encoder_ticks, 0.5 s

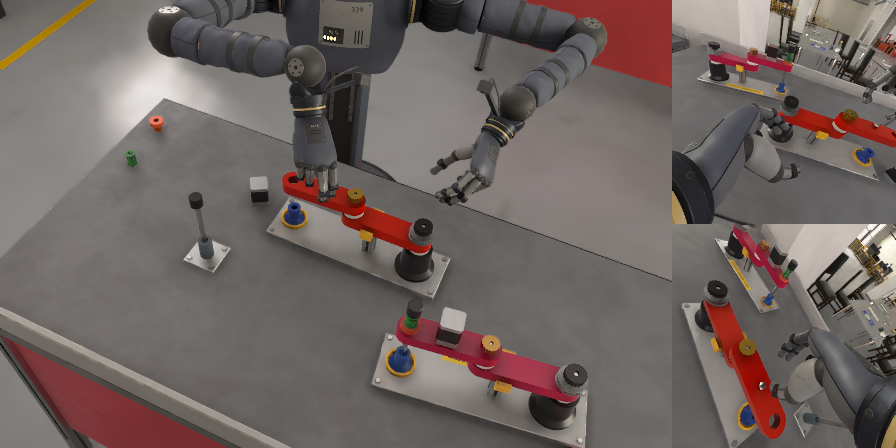R joints 102 22 -87 89 73 -74 52, 606 -8 189, -1 0 -100, 95 30 -1, 42, tips 15 19 124, 24 74 125, 6 76 125, -10 40 65, -21 39 59. L joints 76 80 -78 119 82 -31 70, 529 227 143, 13 -76 -64, -99 -17 0, 56, tips 15 -11 124, 24 -82 126, 6 -82 125, -10 -40 66, -22 -40 59. Torso joints 592. Base. Camera 1448 40 1077, -64 -1 -77, -8 100 5
3209,2298,1060,3055,2874,1201,2644,42,15,19,124,24,74,125,6,76,125,-10,40,65,-21,39,59,2914,2956,1163,3404,2978,1698,2841,56,15,-11,124,24,-82,126,6,-82,125,-10,-40,66,-22,-40,59,592,0,0,2048

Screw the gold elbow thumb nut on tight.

3176,2232,1069,2986,2937,1298,2434,44,15,18,124,24,76,125,6,76,125,-10,40,66,-21,39,59,2916,2956,1164,3404,2979,1695,2842,56,16,-11,124,24,-82,126,6,-82,125,-10,-40,66,-22,-40,59,591,0,0,2048
